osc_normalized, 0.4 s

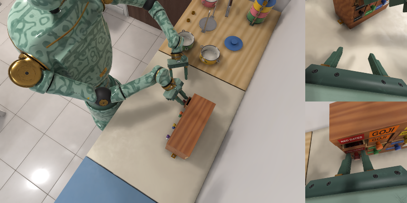R 594 92 136, 72 0 -69, 0 -100 0, 28. L 504 219 89, 46 -54 -71, -77 -64 0, 72. Base. Camera 656 -298 1090, -20 30 -93, 86 51 -2

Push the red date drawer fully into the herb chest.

[0.104, -0.002, 0.000, 0.000, 0.000, 0.000, 0.50, 0.000, 0.000, 0.000, 0.000, 0.000, 0.000, -0.31, 0.000, 0.000, 0.000]
